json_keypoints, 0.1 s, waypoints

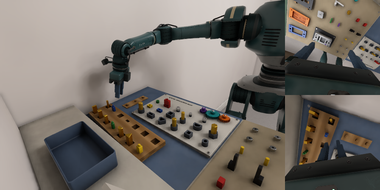R 481 -594 106, 5 -20 -98, -96 -28 1, 25. L 523 98 271, 0 0 -100, 0 -100 0, 110. Base. Camera 959 -111 420, -72 -53 -44, -56 83 -8
{"right": {"points": [475.1, -569.9, 223.0, 502.4, -587.1, 105.3, 459.0, -599.9, 105.8]}, "left": {"points": [523.2, 98.1, 390.6, 523.4, 33.0, 270.7, 523.3, 163.0, 270.6]}, "base": [0.0, 0.0, 0.000]}

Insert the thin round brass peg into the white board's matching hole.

{"right": {"points": [485.7, -636.5, 222.2, 513.3, -653.4, 104.5, 469.9, -666.2, 104.8]}, "left": {"points": [523.3, 98.0, 390.6, 523.4, 33.0, 270.6, 523.4, 163.0, 270.6]}, "base": [0.1, 0.1, 0.000]}
